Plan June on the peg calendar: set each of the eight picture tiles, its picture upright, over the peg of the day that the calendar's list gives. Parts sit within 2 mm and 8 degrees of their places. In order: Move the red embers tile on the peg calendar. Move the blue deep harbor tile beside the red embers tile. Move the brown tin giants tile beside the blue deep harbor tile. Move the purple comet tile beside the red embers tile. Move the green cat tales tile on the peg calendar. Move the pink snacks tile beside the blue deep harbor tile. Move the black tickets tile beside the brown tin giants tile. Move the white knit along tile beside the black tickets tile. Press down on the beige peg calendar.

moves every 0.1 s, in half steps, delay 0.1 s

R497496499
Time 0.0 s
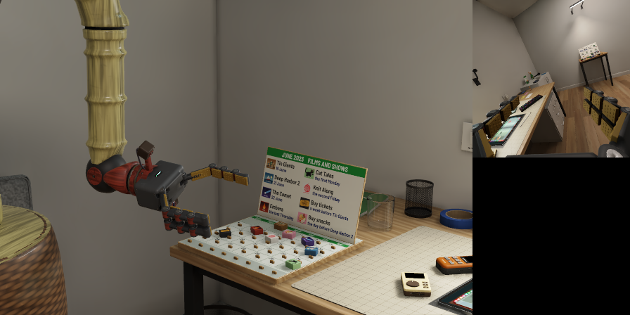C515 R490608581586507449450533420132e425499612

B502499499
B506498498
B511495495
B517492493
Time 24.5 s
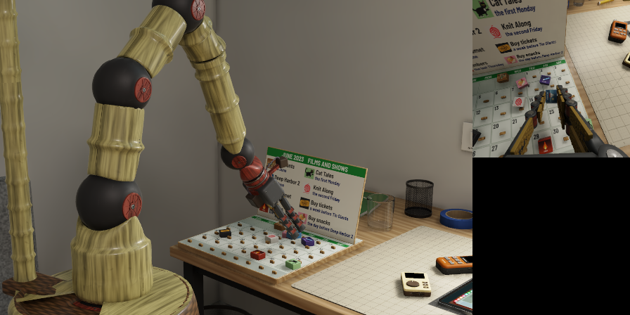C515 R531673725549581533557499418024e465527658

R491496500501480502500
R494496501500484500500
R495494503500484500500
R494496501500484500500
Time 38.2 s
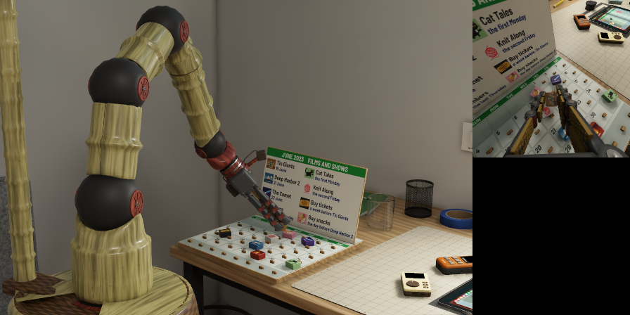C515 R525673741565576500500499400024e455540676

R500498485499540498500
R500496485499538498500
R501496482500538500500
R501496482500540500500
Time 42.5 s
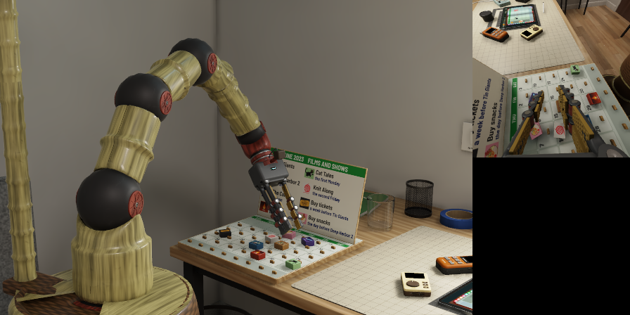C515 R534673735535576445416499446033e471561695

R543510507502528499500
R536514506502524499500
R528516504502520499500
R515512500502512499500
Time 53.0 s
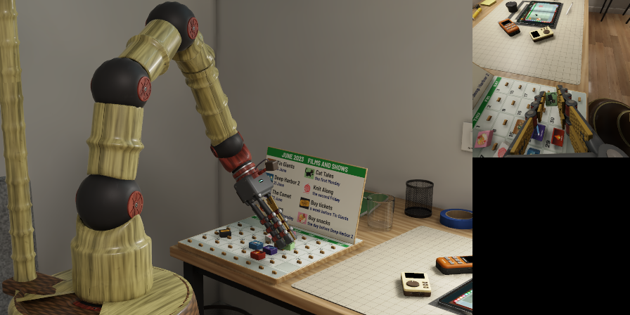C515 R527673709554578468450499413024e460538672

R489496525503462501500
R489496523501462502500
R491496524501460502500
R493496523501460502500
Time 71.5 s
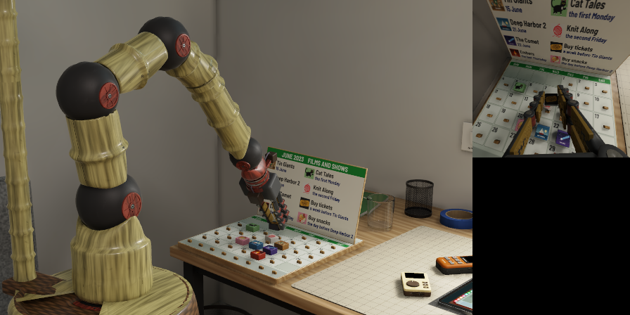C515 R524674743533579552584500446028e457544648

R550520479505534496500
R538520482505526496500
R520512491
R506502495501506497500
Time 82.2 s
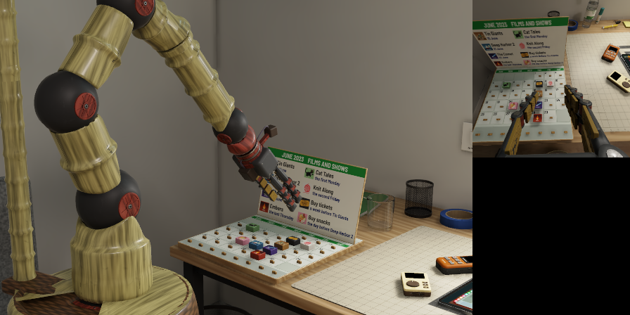C515 R524648711546577545570499428060e442522625

hold
hold
R498496496
hold
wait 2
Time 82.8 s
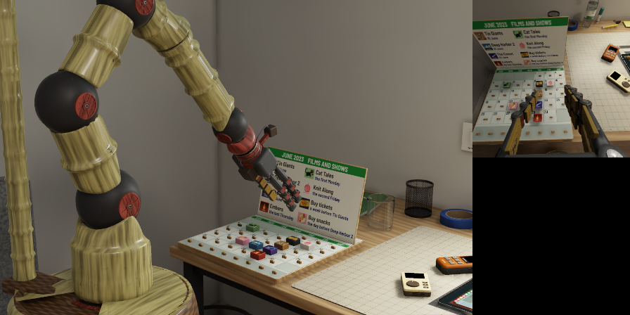C515 R524648711546577545570500428060e442521624

hold
hold
hold
hold
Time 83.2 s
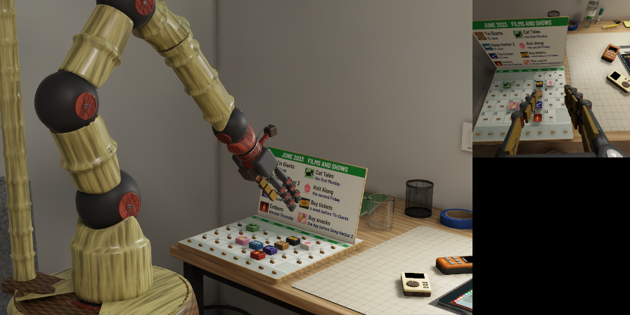C515 R524648711546577545570500428059e442521624

hold
hold
hold
hold
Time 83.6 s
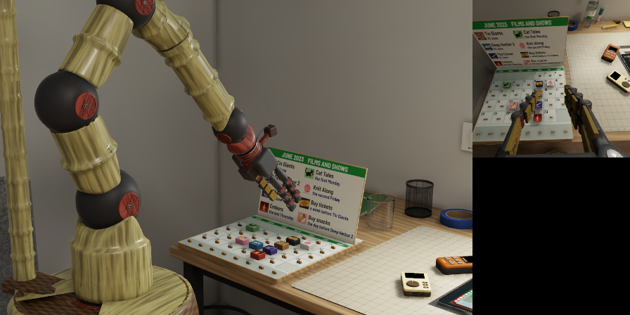C515 R524648711546577545570500428060e442521624

done
